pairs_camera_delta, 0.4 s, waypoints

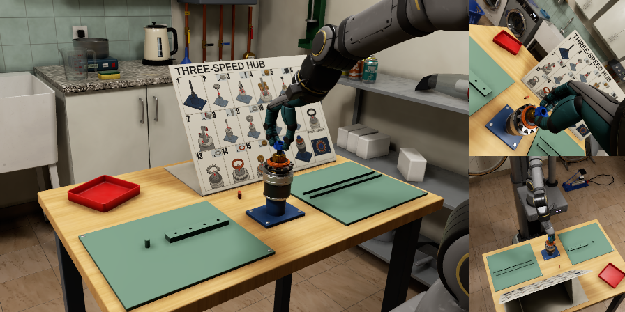R 87 -26 835, -2 93 36, -56 -31 77, 18, tips 12 24 104, 20 54 105, 5 55 105. Base. Camera 422, 3 -93 -36

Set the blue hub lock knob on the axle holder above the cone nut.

position x=+1 y=+2 z=+1 grip=-15 thumb thumb_x=+1 thumb_y=+15 thumb_z=-4 index index_x=-1 index_y=-7 index_z=-2 middle middle_x=+0 middle_y=-6 middle_z=-3 | base forward=+0 left=+0 turn_left=+0.0
